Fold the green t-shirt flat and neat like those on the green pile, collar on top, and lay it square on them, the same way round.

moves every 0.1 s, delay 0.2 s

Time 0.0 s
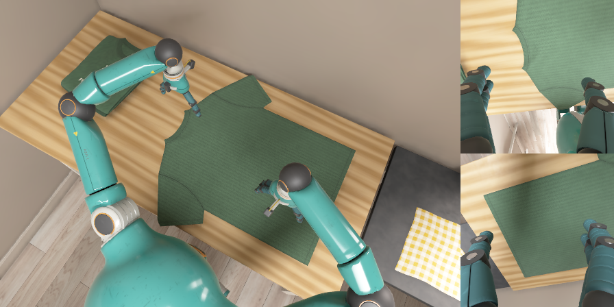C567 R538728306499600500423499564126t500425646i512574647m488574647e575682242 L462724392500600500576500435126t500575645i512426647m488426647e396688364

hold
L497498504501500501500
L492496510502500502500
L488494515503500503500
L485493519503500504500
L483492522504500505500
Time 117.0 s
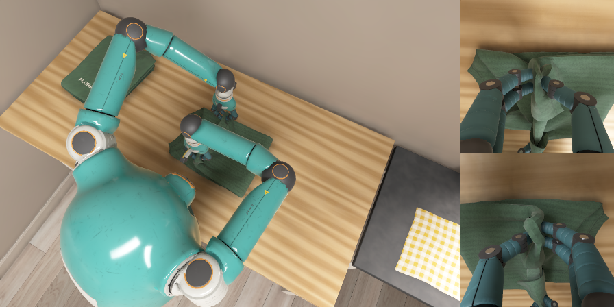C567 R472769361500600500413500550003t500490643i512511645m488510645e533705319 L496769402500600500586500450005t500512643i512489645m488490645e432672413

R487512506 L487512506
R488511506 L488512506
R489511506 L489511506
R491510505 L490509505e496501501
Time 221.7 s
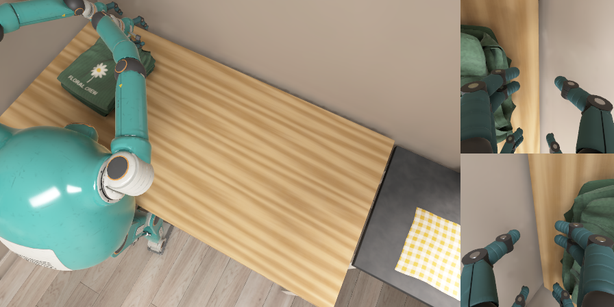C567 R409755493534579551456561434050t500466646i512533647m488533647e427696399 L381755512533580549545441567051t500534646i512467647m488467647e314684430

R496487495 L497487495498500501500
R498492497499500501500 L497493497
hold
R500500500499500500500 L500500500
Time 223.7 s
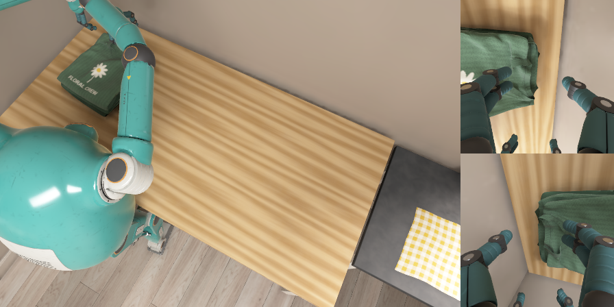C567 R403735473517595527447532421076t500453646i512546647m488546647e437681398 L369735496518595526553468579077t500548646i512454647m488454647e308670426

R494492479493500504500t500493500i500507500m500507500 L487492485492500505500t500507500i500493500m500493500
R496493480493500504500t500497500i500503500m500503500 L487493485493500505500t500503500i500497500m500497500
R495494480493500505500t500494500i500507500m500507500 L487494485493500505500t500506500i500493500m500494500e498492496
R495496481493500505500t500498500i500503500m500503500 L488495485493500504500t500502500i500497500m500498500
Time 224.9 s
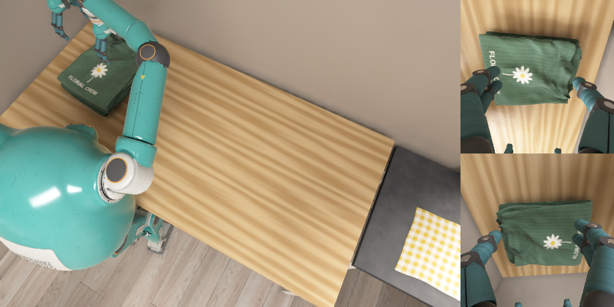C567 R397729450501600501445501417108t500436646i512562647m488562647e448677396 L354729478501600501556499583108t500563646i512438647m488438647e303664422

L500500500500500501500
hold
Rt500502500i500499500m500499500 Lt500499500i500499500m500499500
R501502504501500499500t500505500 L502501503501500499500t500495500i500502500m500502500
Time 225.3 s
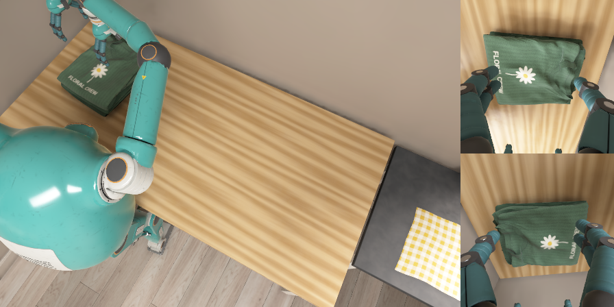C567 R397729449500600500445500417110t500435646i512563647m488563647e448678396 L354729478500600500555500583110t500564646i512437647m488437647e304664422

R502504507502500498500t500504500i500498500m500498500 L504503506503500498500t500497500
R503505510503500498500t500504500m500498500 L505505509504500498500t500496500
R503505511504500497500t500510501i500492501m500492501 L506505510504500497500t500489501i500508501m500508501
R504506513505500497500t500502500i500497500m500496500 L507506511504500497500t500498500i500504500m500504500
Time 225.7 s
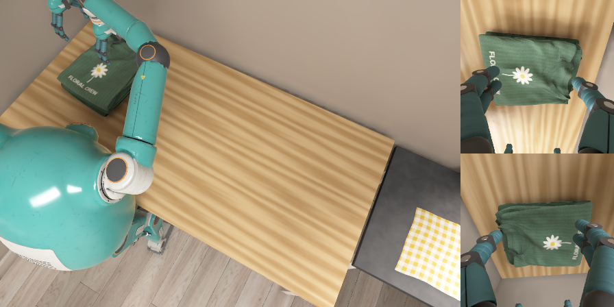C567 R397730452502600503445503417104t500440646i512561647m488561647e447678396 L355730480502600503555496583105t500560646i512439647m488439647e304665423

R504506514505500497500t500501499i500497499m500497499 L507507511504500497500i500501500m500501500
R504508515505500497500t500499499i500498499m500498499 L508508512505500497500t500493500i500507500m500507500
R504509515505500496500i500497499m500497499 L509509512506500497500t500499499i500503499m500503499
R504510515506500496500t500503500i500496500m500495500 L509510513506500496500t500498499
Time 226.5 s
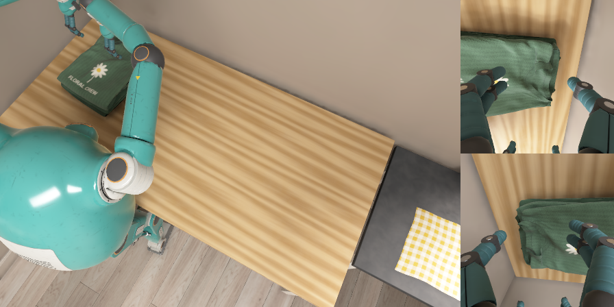C567 R401738465513598518446522419087t500447645i512551647m488550646e442682398 L362738491512598518554478581087t500553645i512449646m488449646e305670425

R504513515506500496500t500506500i500495500m500495500 L508514512507500496500t500493500i500505500m500505500
R504516514506500496500t500507500i500495500m500495500 L507516511507500496500t500492500i500505500m500505500
R503516513506500496500t500506500i500495500m500495500 L506516510506500496500t500494500i500505500m500505500
R503516511506500496500t500507500i500495500m500495500 L506516508506500496500t500494500i500505500m500505500
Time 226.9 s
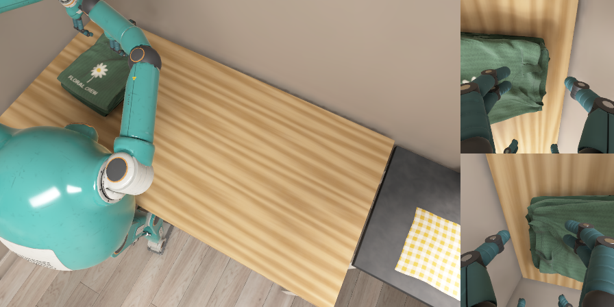C567 R403744472519594527447533422075t500453645i512546647m488545646e440684399 L366744496518594527552467579074t500546645i512455646m488455646e306674426

R502515510506499497500t500504500i500495500m500495500 L505515507506500496500i500505500m500505500e499504501
R502515509506499497500t500504500i500495500m500495500 L504515507505500496500t500496500i500505500m500505500
R502515507505500497500t500505500i500495500m500495500 L504515506505500497500t500495500i500505500m500505500
R501514506504500497500t500505500i500495500m500495500 L503515504505500497500t500495500i500505500m500505500
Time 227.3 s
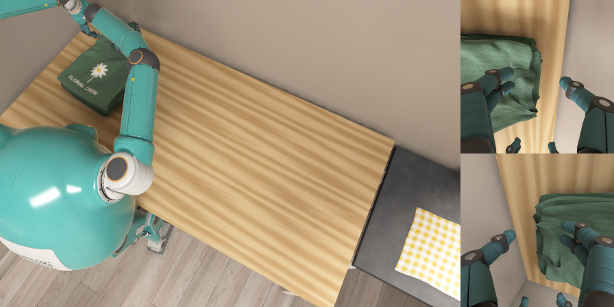C567 R405751477523591535450542424063t500459645i512540647m488539646e438688399 L369751500524591535550458576063t500541645i512461646m488460646e306677427

R501512505504500497500 L503512503504500497500t500494500i500504500m500504500
R501511504504500498500t500513498i500490499m500490499 L502511502503500498500t500486497i500511498m500511498
R501511503503500498500t500503500i500498500m500498500 L502510502503500498500t500497500i500503500m500503500
R500511502t500510498i500492499m500492499 L501510501t500490498i500509499m500509499
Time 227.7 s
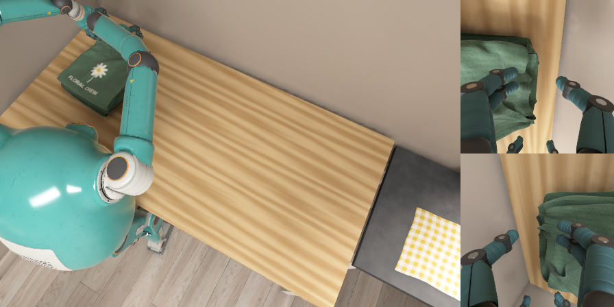C567 R405756479527587540451549427051t500466645i512534646m488534646e437692399 L370756502527588540548452573049t500533645i512467646m488467646e305679428

R500510501t500496501i500502501m500502501 L500510501t500505501i500497501m500497501
R500510500 L500511500t500505501
R500511500 L500511500
R500511500i500501500m500502500 L500511500
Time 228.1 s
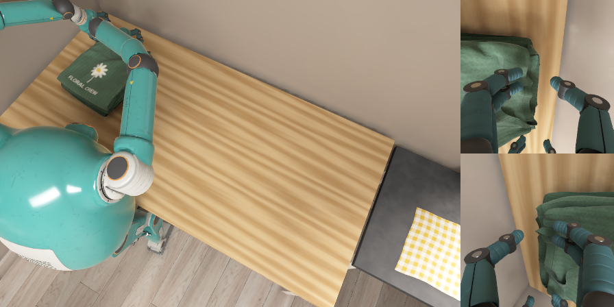C567 R405761480528587542452550428046t500469645i512532647m488531647e436694400 L370761502528587541548450572045t500531645i512469646m488469646e305682428

R500510500 L500510500
R500510500 L500510500
R500510500 L500510501
R502507501 L501507502
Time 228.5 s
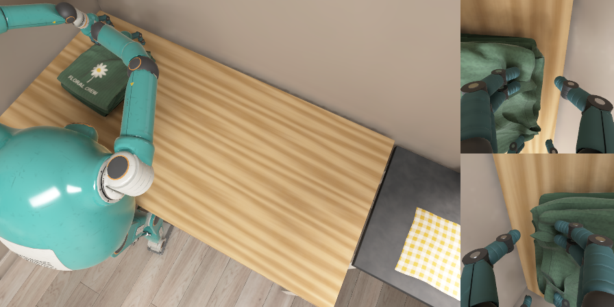C567 R405765480528587541452550428049t500466646i512533647m488533647e436697400 L370765502528587541548450572050t500534645i512467647m488467647e306684429

R503503502 L501503504
R504501502e500497500 L502501505
R503501502 L502501505
R503500502 L502501504
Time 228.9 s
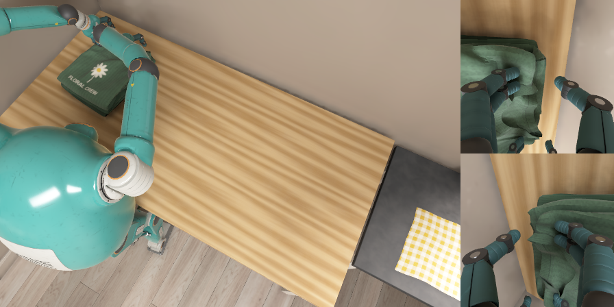C567 R406767480528587541452550428049t500466646i512533647m488533647e435698400 L371767503528587541548450572050t500534645i512467647m488467647e307686430

R503501502 L501501505
R504501502 L502501505
R503501502 L502501505
R504501502 L502501505
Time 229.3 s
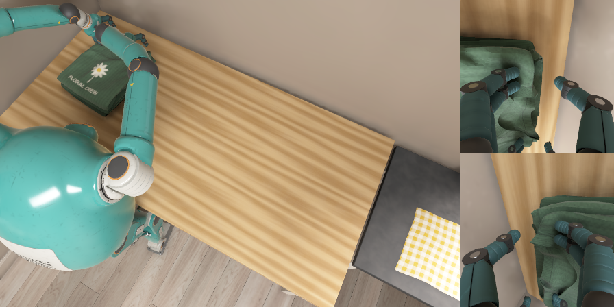C567 R408768481528587541452550428049t500466646i512533647m488533647e436698400 L372768506528587541548450572050t500534645i512467647m488467647e309688430

R503501502 L502502505
R502502502 L501503503
R501504501 L500504501
hold
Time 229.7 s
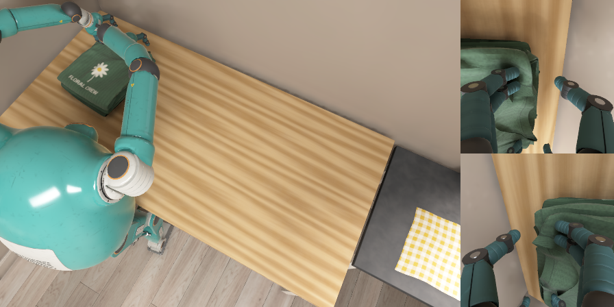C567 R409768482528587541452550428049t500466646i512533647m488533647e436699400 L372769507528587541548450572050t500534645i512467647m488467647e311689431

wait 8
Ri500501499
hold
hold
R500496500 L500495500
R499490500 L500489500
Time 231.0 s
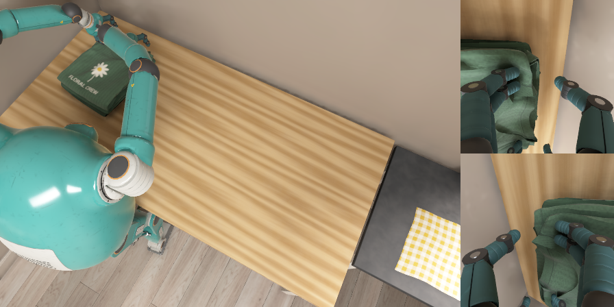C567 R409769482528587541452550428049t500466646i512533646m488533647e436699400 L372769507528587541548450572050t500534645i512467647m488467647e311690431

R499485500i500500501 L500485500
R500485499 L499486499
R500486499 L499486499
R500486500i500499500 L500485500
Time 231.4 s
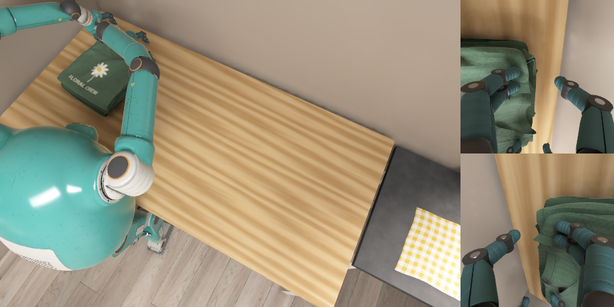C567 R409764482528587541452550428050t500466646i512534646m488533647e437696400 L372765507528587542548450572050t500534645i512467647m488467647e309687430

R500485500 L500485500
R500485499t500498500i500501500m500501500 L500486499t500501500i500499500m500498500
R499488498499500501500i500501500 L499487498499500501500
R498489496497500502500t500497500i500502500m500502500 L497489496497500502500t500503500i500497500m500497500
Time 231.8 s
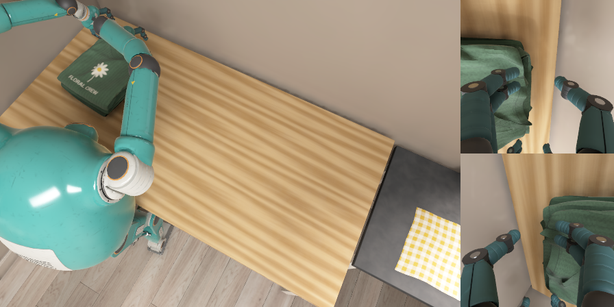C567 R409758482528587542452550428050t500466646i512533647m488533647e438692400 L372758507528587541548450572050t500534645i512467647m488467647e308683429

R498489493496500503500i500502500m500503500 L496490494496500503500
R498488492496500503500t500498500i500502500 L495488493496500503500m500498500
R497488490495500503500t500497500i500503500m500504500 L494487491495500503500t500503500i500497500m500497500
R496487488494500504500m500502500 L492487489494500504500
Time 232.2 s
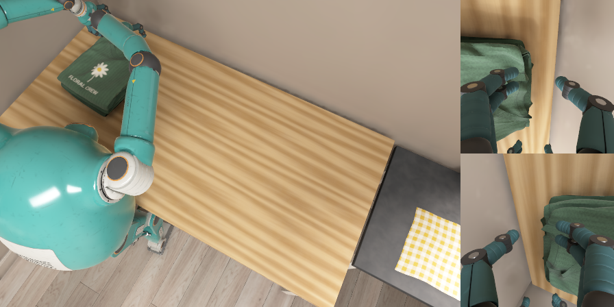C567 R408753479525589538451545426054t500464646i512535647m488535647e440690399 L371753505525589538549455574055t500536645i512465647m488465646e308680429

R494487486493500504500t500496500i500505500m500504500 L491487488493500505500t500504500i500495500m500496500
R493487485493501504500t500498500i500503500m500502500 L491487487493500505500t500502500i500497500m500498500
R493488484493501505500t500495500i500505500m500505500e503490498 L490488485492500504500t500505500i500495500m500495500e499488497
R493489483492500505500t500498500i500502500m500503500 L490489484492500504500t500502500i500498500m500497500
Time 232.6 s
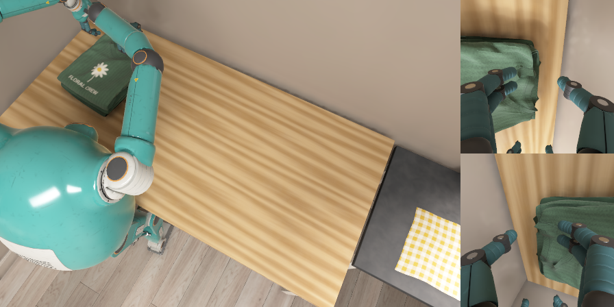C567 R406747474520593530448536422061t500460646i512538647m488538647e441686399 L367748500519593530552464578061t500540645i512461647m488462646e307676427

R492490482492500505500t500494500i500506500m500506500 L489490483493500505500t500506500i500494500m500494500
R491492481492500505500t500498500i500502500m500502500 L488492483493500505500t500502500i500498500m500498500
R492492482493500505500t500494500i500506500m500506500 L488492483492500505500t500506500i500494500m500494500
R491494482493500505500t500498500i500502500m500503500 L489493483492500505500t500502500i500498500m500498500
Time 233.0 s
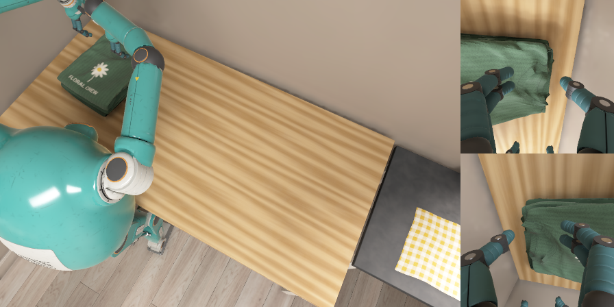C567 R402743466513597519446523419069t500456646i512543647m488543647e443683398 L362743493513597520554477581070t500544645i512457647m488457647e305672426

R492496482493500504500t500494500i500506500m500506500 L490495484493500505500t500506500i500494500m500494500
R492496483493500504500t500498500i500503500m500502500 L490496484494500504500t500502500i500498500m500498500
R492497485494500504500t500494500i500506500m500505500 L490497486494500504500t500506500i500495500m500494500
R493498487495500504500t500498500i500502500m500502500 L491497487494500503500t500502500i500498500m500498500
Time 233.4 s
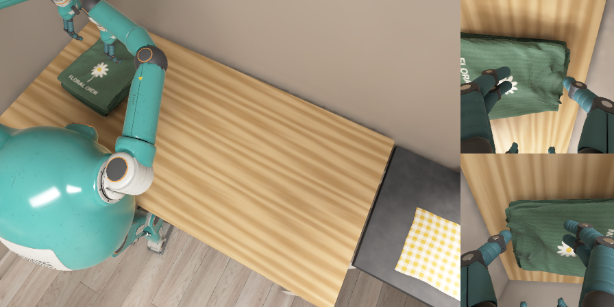C567 R398740458506599509445511417078t500452646i512547647m488547647e446683398 L357740485506599509555489583079t500548645i512453647m488453647e304670425

R494499488495500503500t500495500i500504500m500505500 L493498489495500503500t500505500i500495500m500495500
R495499490496500502500t500497500 L494499490496500503500t500503500m500497500
R496499493497500501500 L496500494
hold
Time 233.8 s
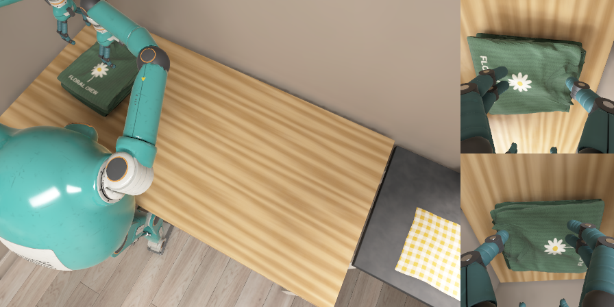C567 R395739452501600502445502417086t500447646i512551647m488551647e447683398 L353739480501600502555498583087t500553646i512449647m488449647e303669424

hold
hold
R495503497e500498499 L500503493
R490506492t500501500i500499500m500499500e500498499 L500506486t500499500i500501500m500501500
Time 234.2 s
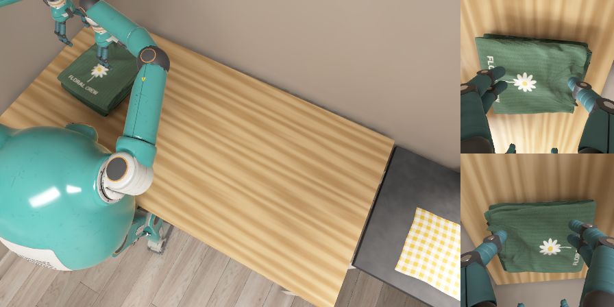C567 R394739451501600500445500417089t500446646i512552647m488553647e446684398 L353739479500600500555500583090t500554646i512447647m488447647e302669424

R486509488 L499508481
R485511487t500502500i500501500m500501500 L499509479t500498500i500500499m500500499
R484514486500500501500t500505500i500498500m500498500 L499513477t500495500i500503500m500502500
R483516486t500502500 L499516476499500500500t500498500i500502500e490497495
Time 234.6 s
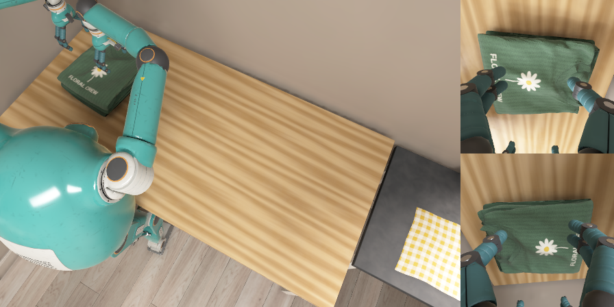C567 R390742447501600500445500417088t500447646i512552647m488552647e446684398 L352742472500600501555499583089t500553646i512448647m488448647e298668422

R483519486t500503500i500496500m500497500 L499519475t500497500i500504500m500504500
R484521486t500500499i500498500 L499521476t500500499i500502500m500502500
R485524488500500500500t500502500i500497500m500497500 L498524479t500499500i500503500m500503500
R488524490t500501500i500499500m500498500 L499524483i500501500m500501500
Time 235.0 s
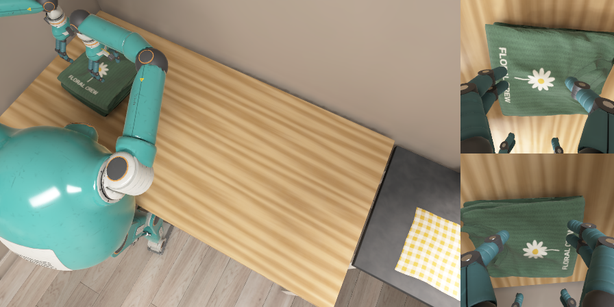C567 R383749441500600500445500417083t500450646i512550647m488551647e444688399 L352749462500600500555500583083t500550645i512450646m488450646e293667420

R492524493t500502500i500497500m500497500 L500524487
R495523495t500500501i500499500m500499500e496509501 L500523491t500501500
R496519498t500502500i500497500m500498500 L500521495t500499500
R498516499t500499500i500501500m500500499 L500518497
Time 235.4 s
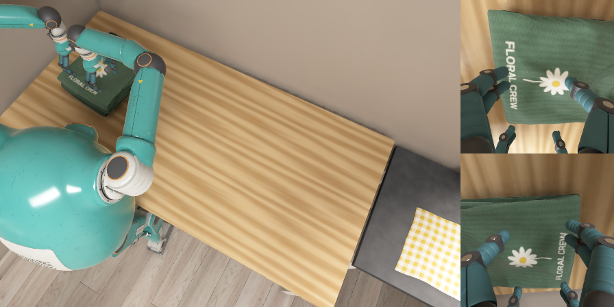C567 R378760437500600500444500417079t500452645i512548647m488548647e442693399 L351760455500600500555500583081t500550645i512452646m488452646e292670421

R500514499i500501500m500500499 L499514499t500499500
R500510499m500501500 L500510500
R500509500 L500509500
R500509500 L500509499
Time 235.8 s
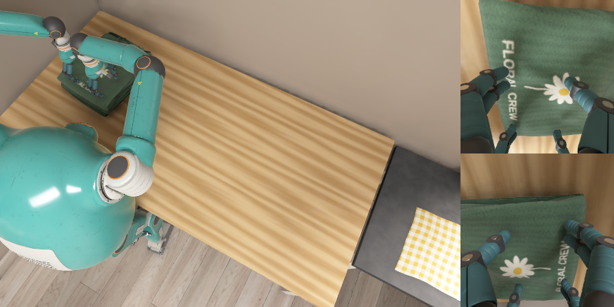C567 R377767436500600500444500417079t500451646i512548647m488547646e441696399 L351767454500600500555500583080t500549645i512452646m488452646e293673422

R500509499 L499508500
R499509499 L499508499
R499509499 L499509499
R500508500 L500509500
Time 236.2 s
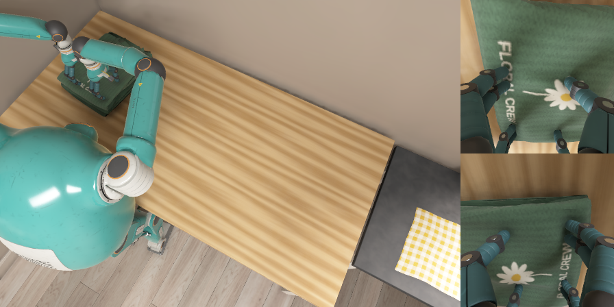C567 R377770436500600500444500417080t500451646i512548647m488548646e441698399 L351770454500600500555500583080t500549645i512452646m488452646e293675423

R500505500 L500506500
hold
hold
R500500500 L500500500
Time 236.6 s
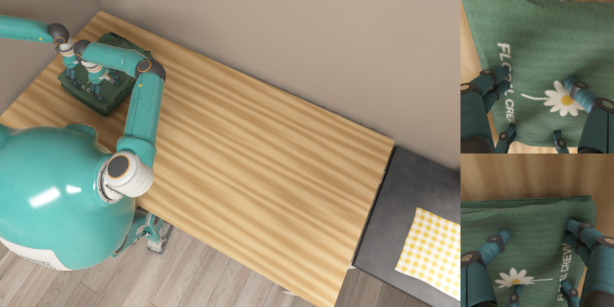C567 R377773436500600500444500417080t500451646i512548647m488548647e440700399 L351773454500600500555500583080t500549645i512452646m488452646e294676424

R500495500 L500495500i500500501
R500490500 L500489500
R500486500i500501500 L500486500e498489496
R500485500 L500485500
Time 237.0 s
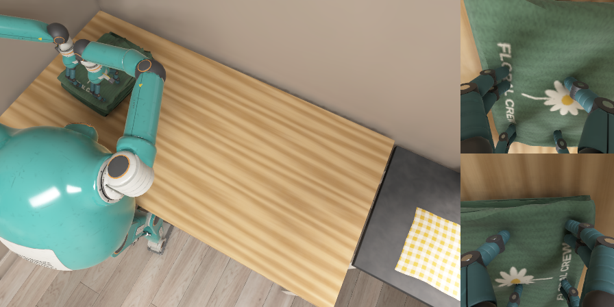C567 R377771436500600500444500417080t500451646i512548647m488548647e441699399 L351771453500600500555500583080t500549645i512452647m488452646e293675423

R500486500 L500486500
R500487500 L499486501
R501490500e500491499 L493489504i500500499
R502493501 L487493508
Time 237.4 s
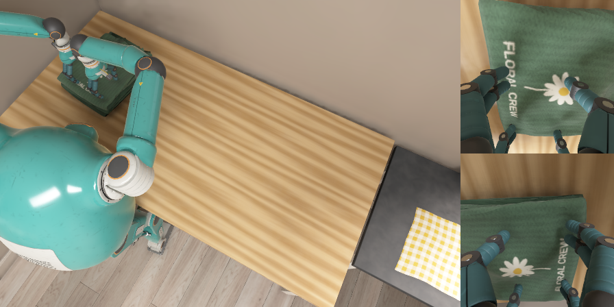C567 R377765436500600500445500417080t500451646i512548647m488548647e441696400 L351765454500600500555500583080t500549645i512452647m488452646e292672422

R502495501 L484497510
R502496500 L483500510
R502494500 L483501510
R502493500 L483503510
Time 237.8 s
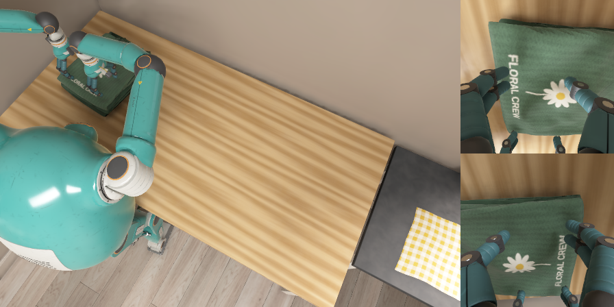C567 R378762436500600500444500417080t500451646i512548647m488548647e442693399 L345763458500600500555500583080t500549645i512452646m488452646e289672420

R502493500 L484506509
R503493500 L485508508
R504492500 L491509505
R504491500 L497509502
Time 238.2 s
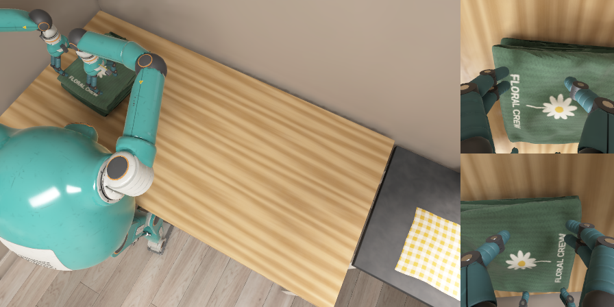C567 R379759436500600500444500417080t500451646i512548647m488548647e443692399 L338765461500600500555500583080t500549645i512452646m488452646e285674419

R504491501 L500510500
R504492501 L500510499
R505492501 L500510499
R505492501 L500509499
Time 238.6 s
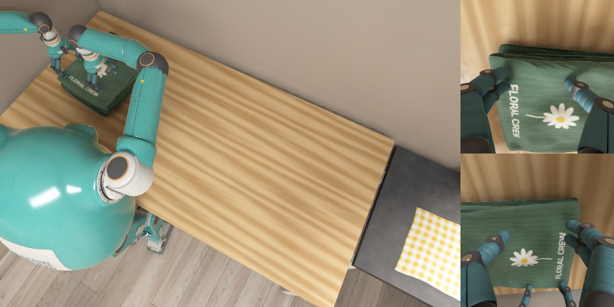C567 R381755436500600500445500417080t500451646i512548647m488548647e445690399 L337769462500600500555500583080t500549645i512452646m488452646e286676420

R506492502 L500509499
R506493502 L499509500
R505493502 L499506500
R505493503
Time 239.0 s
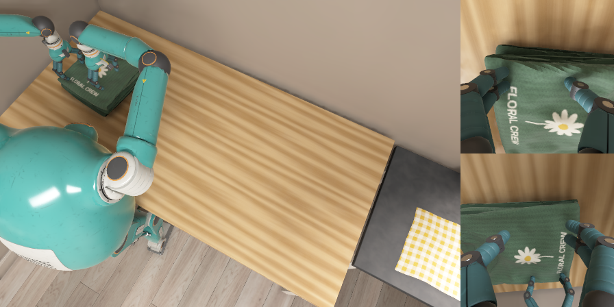C567 R383752437500600500444500417080t500451646i512548647m488548647e447688398 L337773462500600500555500583080t500549645i512452646m488452646e286677421

R506493503
R506494503 Lt500501500i500499501
R505495503 L500495500m500500501
R505495503 L500489500
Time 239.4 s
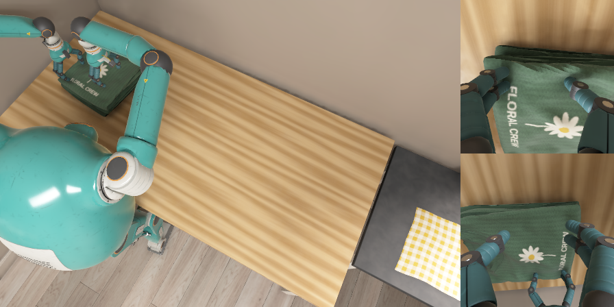C567 R386749438500600500445500417080t500451646i512548647m488548647e448687398 L337773462500600500555500583080t500549645i512452646m488452646e286678421

R504495502 L500486500
R504496502 L500485500
R504497502 L500485500
R504498502 L500486500m500500499
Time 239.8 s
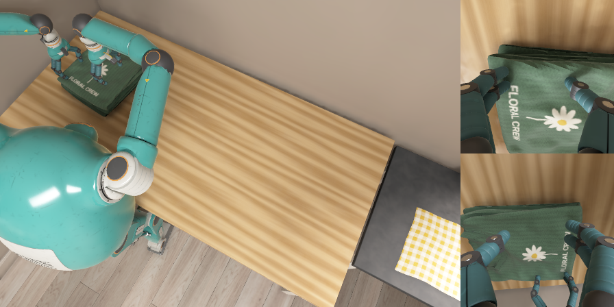C567 R388747439500600500445500417080t500451646i512548647m488548647e449686397 L337768462500600500555500583081t500549645i512451647m488452647e285675419

L501491500
hold
Li500501499
hold
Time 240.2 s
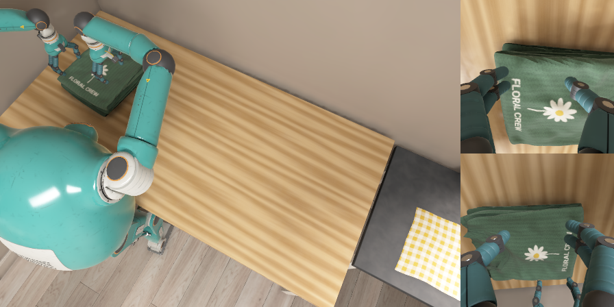C567 R389747440500600500445500417080t500451646i512548647m488548647e450686397 L337764462500600500555500583081t500549645i512452647m488452646e284674418

R500500500t500498500i500502500m500502500 L500499501t500501500i500499499m500498500
R501497501 L500495501i500498500e502494499
R501494502t500497500i500503500m500503500 L501489501t500503500i500496500m500496500e501493498
R502492502 L503485501t500503500e500494498
R503492502t500497500i500504500m500504500e500493499 L503483502t500503500i500497500m500497500e500494498
R503492503t500496500i500504500m500504500 L503481503t500504500i500496500m500497500e502492498
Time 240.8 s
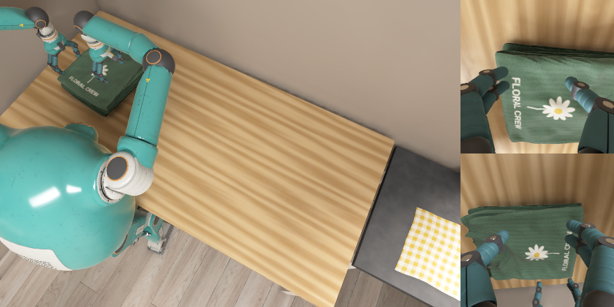C567 R389745440500600500444500417084t500449646i512550647m488550647e450685397 L337761462500600500555500583085t500551645i512450646m488449646e284672418

R503489504t500497500 L504478504t500503500i500497500e503491498
R504490504t500495500i500505500m500505500 L506479504t500506500i500495500m500495500
R504488505t500497500i500503500m500503500 L507477507t500502500i500498500m500497500
R504488505t500493500i500506500m500506500 L508477508t500506500i500493500m500493500
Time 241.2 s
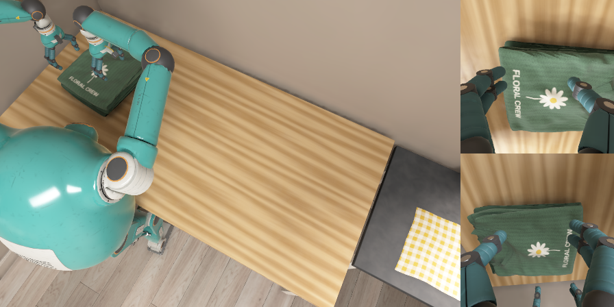C567 R390741441500600500445500417092t500445646i512554647m488554647e450682397 L339753463500600500555500583092t500555645i512446646m488446646e285668417

R505488505t500497500i500503500m500503500 L509477508t500502500i500498500m500498500
R505488505t500493500i500507500m500507500 L510477509t500508500i500492500m500493500
R505489506t500498500i500503500m500503500 L511478511t500502500i500498500m500498500
R505489506t500493500i500507500m500507500 L511480512t500508500i500492500m500492500
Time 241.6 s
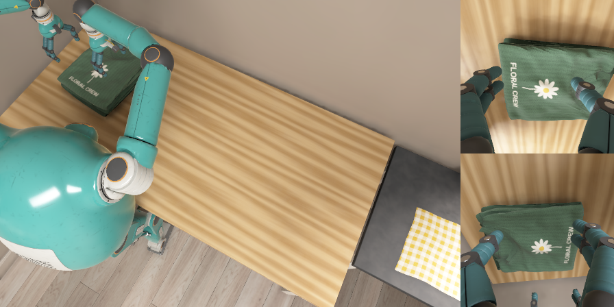C567 R392736444500600500445500417102t500439646i512559647m488559647e450680396 L343742467500600500555500583102t500560646i512441647m488441647e289666418

R504489506t500498500i500503500m500503500 L512481512t500502500i500498500m500498500
R504490506t500493500i500507500m500507500 L512483512t500508500i500492500m500492500
R504491506t500498500i500502500m500502500 L512485512t500502500i500498500m500498500
R504492506t500494500i500506500m500506500 L511487511t500506500i500494500m500493500
